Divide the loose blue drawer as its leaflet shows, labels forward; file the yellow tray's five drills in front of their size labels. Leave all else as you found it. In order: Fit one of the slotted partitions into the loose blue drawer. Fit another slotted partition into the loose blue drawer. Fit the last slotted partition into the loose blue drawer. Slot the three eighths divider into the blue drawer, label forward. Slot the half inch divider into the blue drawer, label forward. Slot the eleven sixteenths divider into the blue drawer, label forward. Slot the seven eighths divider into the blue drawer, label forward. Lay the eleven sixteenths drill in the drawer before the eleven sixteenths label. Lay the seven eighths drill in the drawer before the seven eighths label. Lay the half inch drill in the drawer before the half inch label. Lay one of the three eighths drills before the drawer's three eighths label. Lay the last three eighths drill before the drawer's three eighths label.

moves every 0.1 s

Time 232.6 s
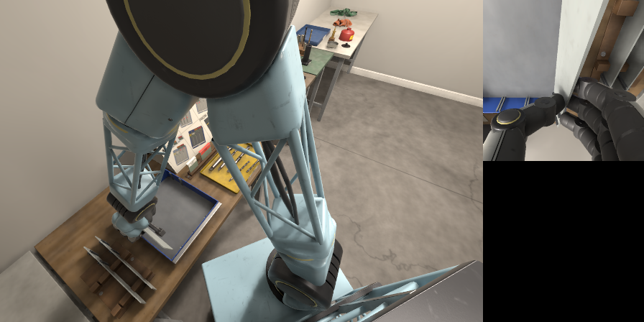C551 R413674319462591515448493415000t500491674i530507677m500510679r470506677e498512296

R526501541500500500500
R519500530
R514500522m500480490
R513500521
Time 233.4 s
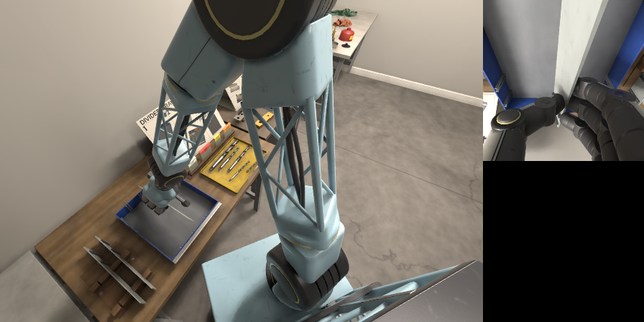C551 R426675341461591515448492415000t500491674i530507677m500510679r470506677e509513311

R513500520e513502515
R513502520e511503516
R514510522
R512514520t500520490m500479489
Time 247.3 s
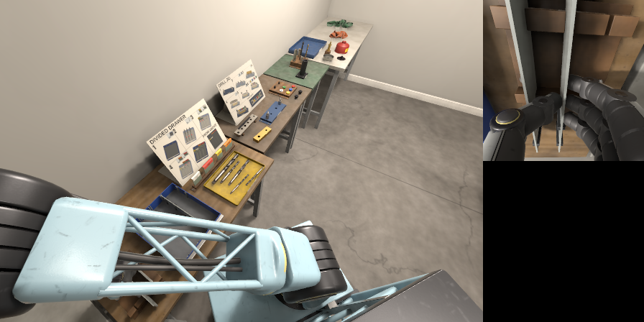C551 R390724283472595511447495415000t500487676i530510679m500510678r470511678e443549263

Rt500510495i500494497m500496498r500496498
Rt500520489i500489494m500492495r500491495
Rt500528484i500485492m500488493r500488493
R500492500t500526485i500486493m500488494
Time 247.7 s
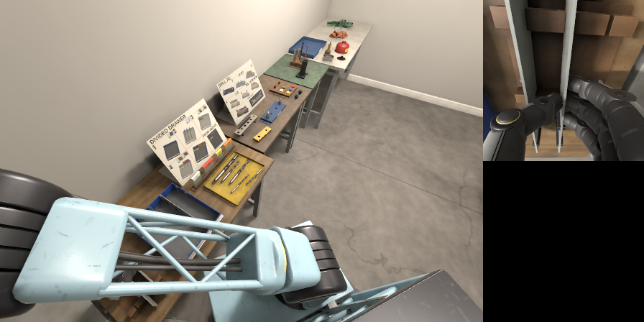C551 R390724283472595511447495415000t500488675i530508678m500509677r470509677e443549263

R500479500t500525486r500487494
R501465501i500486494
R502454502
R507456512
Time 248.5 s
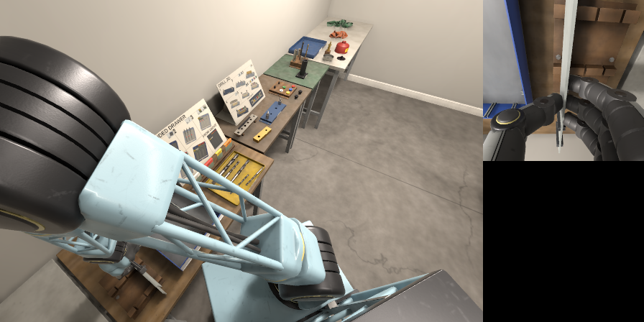C551 R398702298472595511447494415000t500489675i530508678m500509677r470509677e461530278

R525501541
R524501541
R524501541499500500500
R524501542e513499539
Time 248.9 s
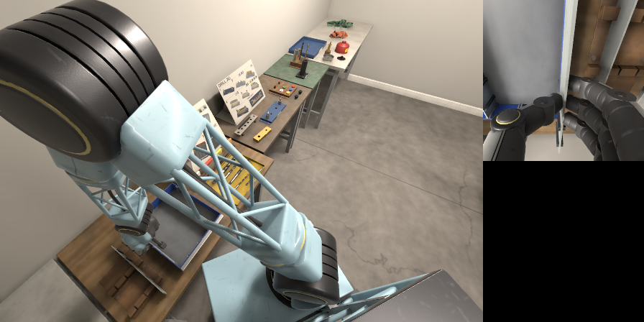C551 R409703316471595510448493415000t500489675i530508678m500509677r470509677e466529296

R525501544499501500500e514499537
R528501547e517500539
R524507541499500501500e510504533
R517514528e498510523
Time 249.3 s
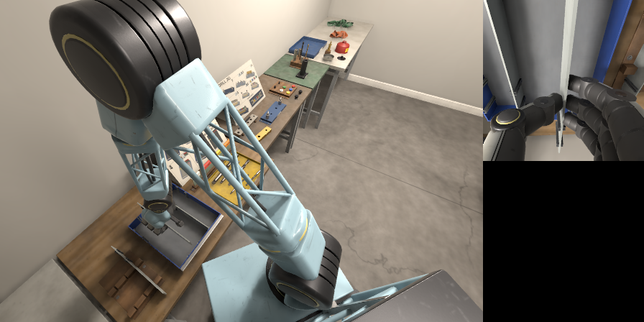C551 R419705333471595508447491416000t500489675i530508678m500509677r470509677e471530311

R509512514
R503505506
R501499501
hold
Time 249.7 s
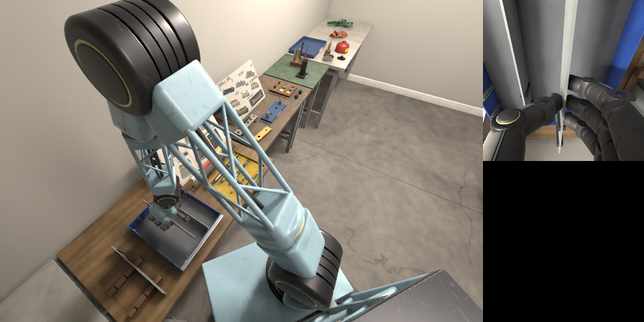C551 R422708338470595508447491415000t500489675i530508678m500509677r470509677e470532315

hold
hold
R503500500498500499500
R504502501496500498500
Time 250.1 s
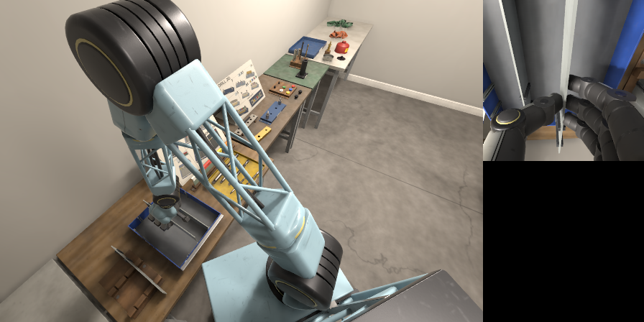C551 R422709338471596507447491416000t500489675i530508678m500509677r470509677e471532317

R502506503496500498500
R500509501
R499508499499500499500
R499505500499500499500
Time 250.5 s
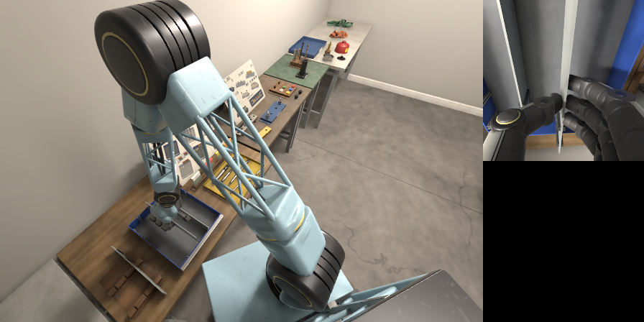C551 R422712338474596504447489416000t500489675i530508678m500509677r470509677e472535325

R500503502
R499503502501500501500
R500504499502500503500
R501505498502500503500
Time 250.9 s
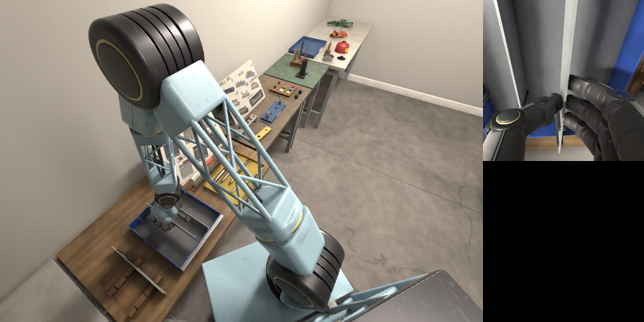C551 R422714338472596504447488416000t500489675i530508678m500509677r470509677e469536323

R502505500502500502500
R502503500
R501501499
hold
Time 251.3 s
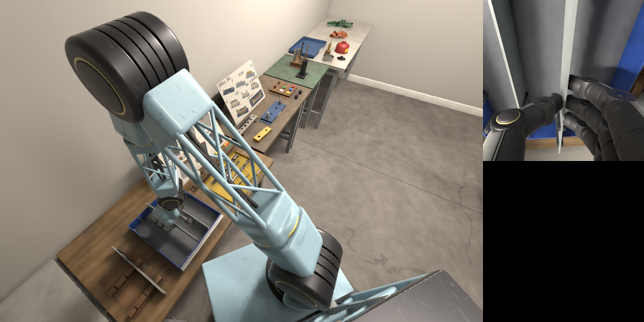C551 R422716338470595506447489416000t500489675i530508678m500509677r470509677e465538319

hold
hold
R501510500
R501521500
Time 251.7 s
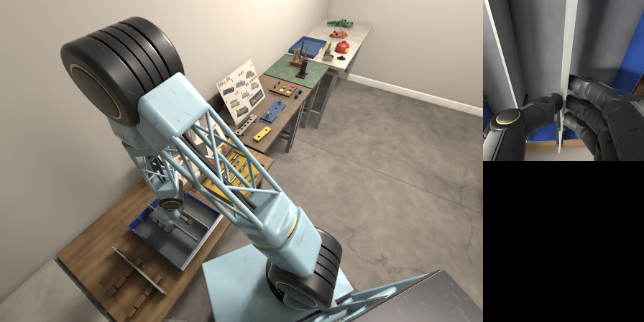C551 R422719338470595506448489416000t500489675i530508678m500509677r470509677e462539318

R500522500
R501515500
R501507500
hold
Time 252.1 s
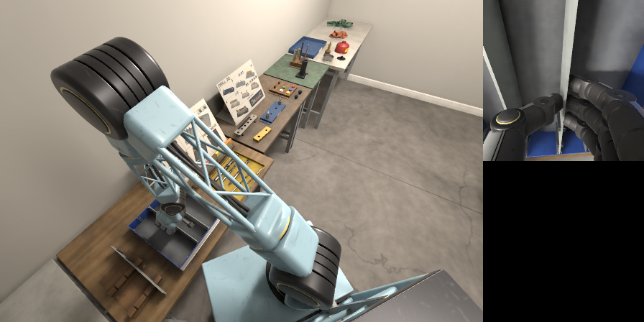C551 R422725338470595506447489416000t500489675i530508678m500509677r470509677e455545318

hold
R500501500t500513495i500492497m500494498r500493498
Rt500499500i500499500m500499500r500499500
Ri500501500m500501500r500501500
hold
Rt500500499i500501499m500501499r500501499
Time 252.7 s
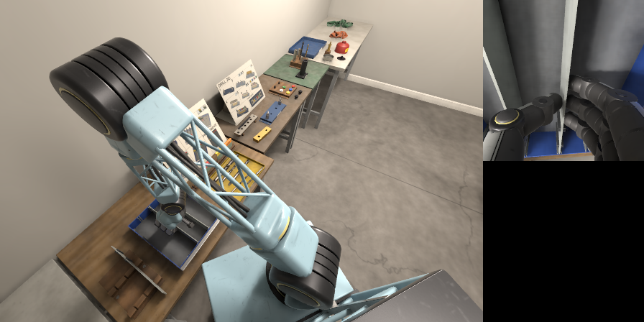C551 R422725338470595506447489416000t500487675i530510678m500511678r470511678e455545317

Rt500499500i500501500m500501500
Rt500495500i500505500m500505500r500505500
Rt500493500i500508500m500506500r500507500
Ri500506500r500505501
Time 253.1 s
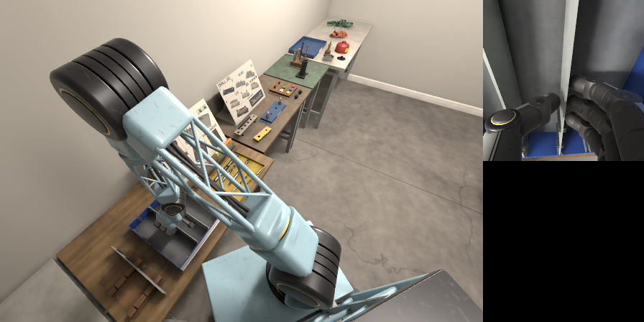C551 R422725338470595506447489416010t500482675i530516678m500515677r470516677e455546317

Rt500497501m500503501
hold
hold
R500482500
R498467496
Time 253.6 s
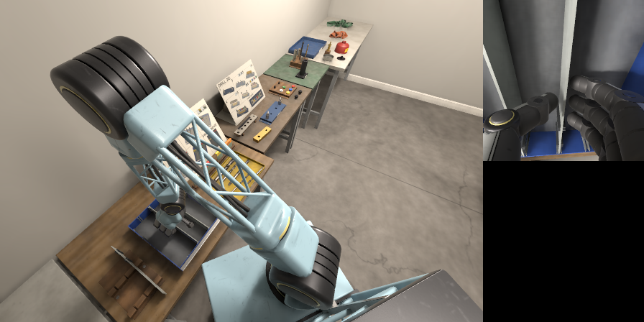C551 R423722338470595506448489416014t500480676i530517678m500518678r470518678e458543317

R491467482
R481478466501500500500
R473489455502500499500e491491455
R473495451502500499500e487497454
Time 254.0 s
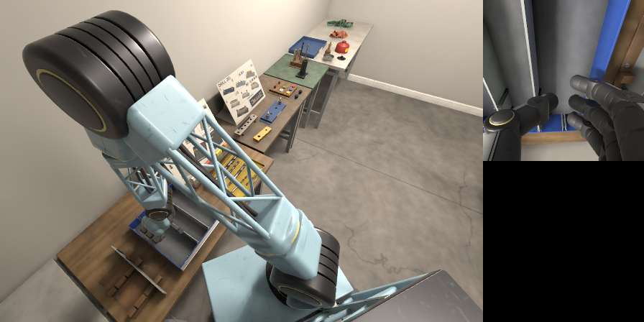C551 R417712328470595507447490416014t500480676i530517678m500517678r470517678e462535305

R474497453502500499500e487500455
R474497453502500499500e488501455
R475498454e489502455
R476499457502500500500e491504455
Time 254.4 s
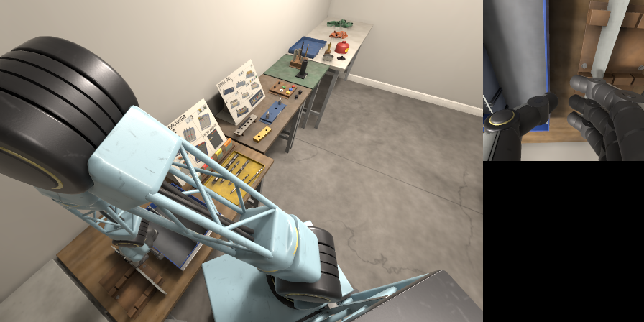C551 R404711305472595510447493415014t500480676i530517678m500517678r470517678e456535285

R480505463e489509460
R481513466501500499500
R488514478
hold
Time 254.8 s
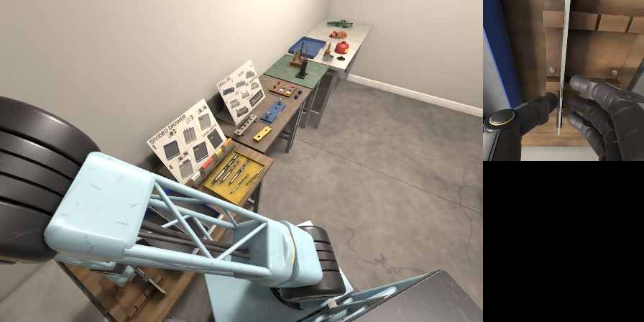C551 R397715292473596512447496415014t500480676i530518678m500517678r470517678e451540272

R501500501
hold
hold
R499505502
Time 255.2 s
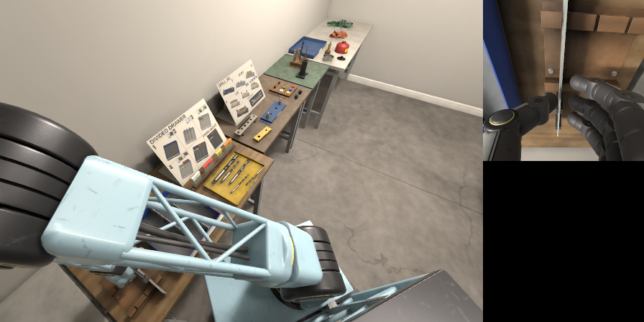C551 R396715291473596512447495415014t500480676i530517678m500517678r470517678e451540271

R497512503
R496519502
R498522501
R501516501
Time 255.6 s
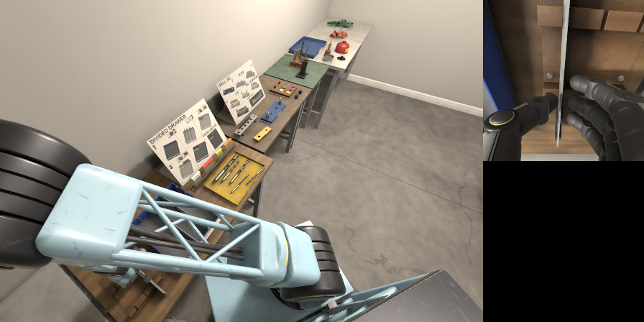C551 R395722292473596512447495415014t500480676i530517678m500517678r470517678e445546272

R501507500500499501500
hold
hold
R500499500t500501500m500499500
Rt500504500i500496500m500496500r500496500
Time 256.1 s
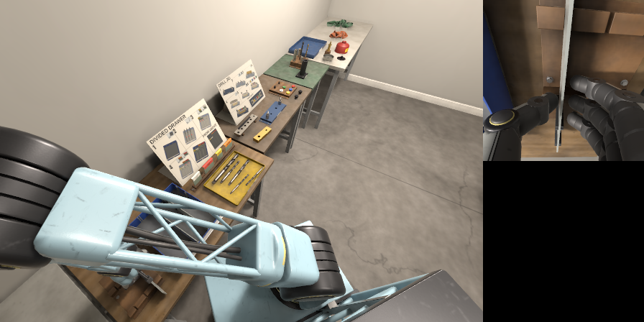C551 R395724292472595512448495415014t500481676i530517678m500517678r470517678e444547272

Rt500506500i500495500m500495500r500495500
Ri500495500m500494500r500495500
Rt500506500i500495500m500494500r500495500
Rt500501500i500495500m500494500r500495500
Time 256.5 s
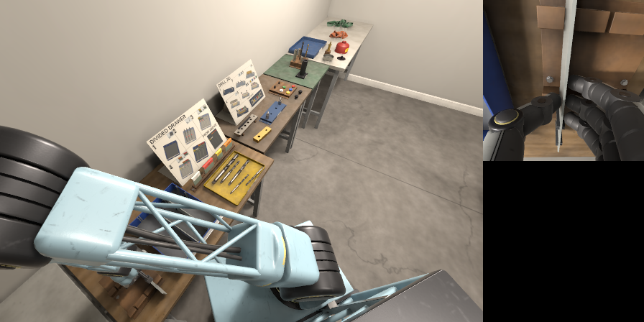C551 R395724292472595512448495415003t500486676i530512678m500511678r470512678e444547272

Ri500495500m500495500r500495500
Rt500507497i500498499m500497498r500497499
Rt500518492i500494497m500493496r500494497
Rt500527486i500489494m500489494r500490494
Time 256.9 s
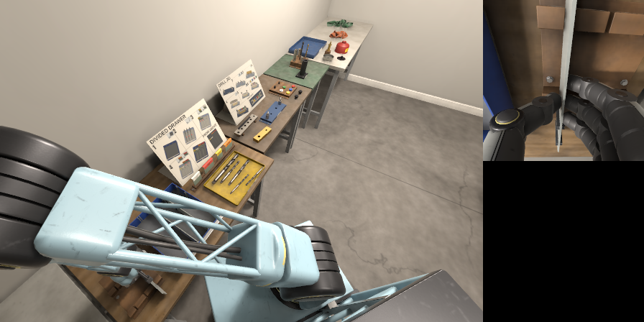C551 R395724292472595512448495415000t500487676i530509678m500509678r470509678e444547272

Rt500527485i500488494m500487494r500488494
R500492500i500487494m500486494r500487494
R500480500
R500466500
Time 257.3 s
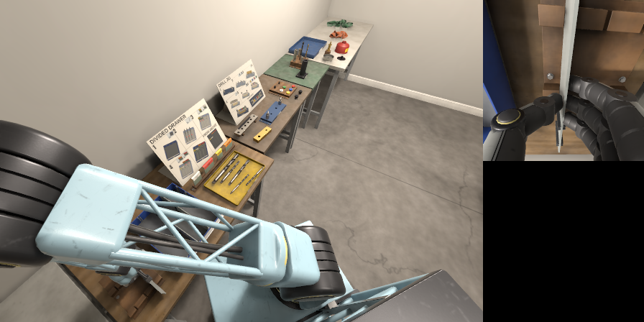C551 R395722292472595512448495415000t500489675i530508677m500509678r470509678e446544272

R501455501
R506457511
R515469526
R520484536499501500500
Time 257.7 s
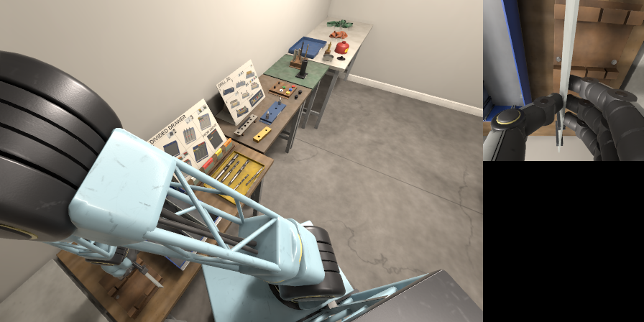C551 R397705296472595511448495415000t500489675i530509677m500509678r470509678e459532277

R521495538498501501500
R522501538
R522502539499500501500
R522503538499500501500e510500538
